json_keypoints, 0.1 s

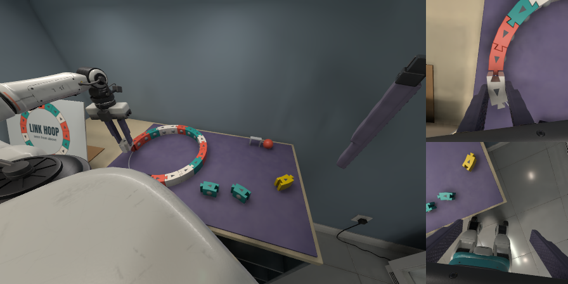R 371 -42 336, 0 0 -100, 0 -100 0, 128. L 186 673 94, 0 0 -100, 75 -66 0, 32. Base. Head 46 40. Camera 129 61 489, 53 55 -64, 72 -70 0
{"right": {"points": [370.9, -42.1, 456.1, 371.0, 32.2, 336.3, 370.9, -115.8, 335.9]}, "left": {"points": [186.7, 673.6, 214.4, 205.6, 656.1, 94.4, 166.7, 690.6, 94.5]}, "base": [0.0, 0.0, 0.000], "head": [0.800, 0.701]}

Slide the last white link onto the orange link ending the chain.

{"right": {"points": [370.7, -42.1, 456.1, 370.9, 32.2, 336.3, 370.8, -115.8, 336.0]}, "left": {"points": [186.5, 673.6, 213.5, 201.4, 659.7, 93.5, 170.7, 686.9, 93.5]}}
